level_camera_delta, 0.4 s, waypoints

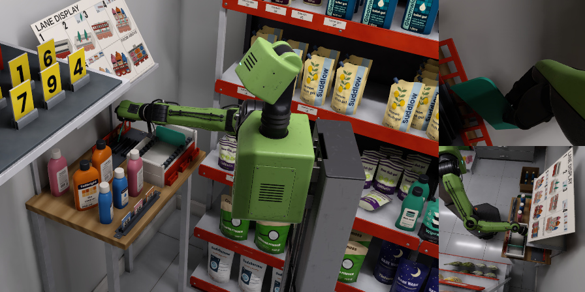R -279 1127 1733, -23 70 68, -93 -36 5, 0, tips 15 39 125, 25 52 126, 7 55 125, -10 42 56. Base. Camera 2125, 4 58 81, 100 -7 0

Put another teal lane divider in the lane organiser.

R515473477503448508500t502513496i498493497m499495498r500500500 B500500500
